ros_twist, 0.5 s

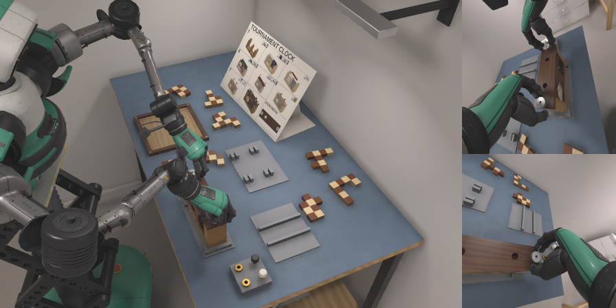R 513 -128 138, 0 -1 -100, 100 -7 0, 36, tips 15 22 125, 24 72 125, 6 72 125, -10 41 65, -21 39 60. L 446 52 138, -1 1 -100, -76 65 2, 35, tips 15 -22 124, 24 -72 125, 7 -72 126, -10 -40 66, -21 -39 59. Base. Camera 520 -858 1096, 4 71 -70, 100 -5 0

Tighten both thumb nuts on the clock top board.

right_twist: {linear: {x: 0.002, y: 0.002, z: 0.001}, angular: {x: 0.00, y: 0.00, z: 1.47}}
right_gripper: {position: 0.036}
right_thumb: {thumb_x: 0.000, thumb_y: 0.000, thumb_z: 0.000}
right_index: {index_x: 0.000, index_y: 0.000, index_z: 0.000}
right_middle: {middle_x: 0.000, middle_y: 0.000, middle_z: 0.000}
right_ring: {ring_x: 0.000, ring_y: 0.000, ring_z: 0.000}
right_little: {little_x: 0.000, little_y: 0.000, little_z: 0.000}
left_twist: {linear: {x: 0.002, y: 0.002, z: 0.002}, angular: {x: 0.01, y: -0.02, z: 1.40}}
left_gripper: {position: 0.035}
left_thumb: {thumb_x: 0.000, thumb_y: 0.000, thumb_z: 0.000}
left_index: {index_x: 0.000, index_y: 0.000, index_z: 0.000}
left_middle: {middle_x: 0.000, middle_y: 0.000, middle_z: 0.000}
left_ring: {ring_x: 0.000, ring_y: 0.000, ring_z: 0.000}
left_little: {little_x: 0.000, little_y: 0.000, little_z: 0.000}
cmd_vel: {linear: {x: 0.000, y: 0.000}, angular: {z: 0.000}}
